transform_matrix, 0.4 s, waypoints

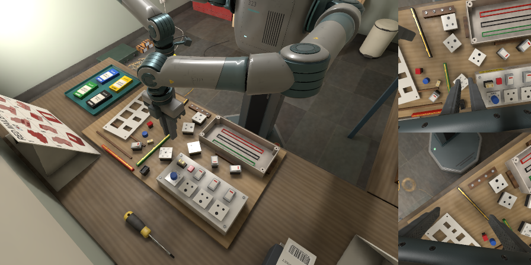R 468 -209 127, 0 0 -100, 69 72 0, 128. L 654 -47 140, -1 1 -100, 2 100 1, 19. Base. Camera 950 320 727, -48 -39 -79, -60 80 -3
right matrix: -0.724 0.690 0.002 0.468 0.690 0.724 0.002 -0.209 0.000 0.002 -1.000 0.127; gripper: 0.128
left matrix: -1.000 0.017 -0.014 0.654 0.016 1.000 0.010 -0.047 0.015 0.010 -1.000 0.140; gripper: 0.019
base: 0.000 0.000 0.000

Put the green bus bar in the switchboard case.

right matrix: -0.724 0.690 0.001 0.468 0.690 0.724 0.002 -0.209 0.001 0.002 -1.000 0.127
left matrix: -1.000 0.025 0.001 0.692 0.025 1.000 0.002 -0.120 -0.001 0.002 -1.000 0.090
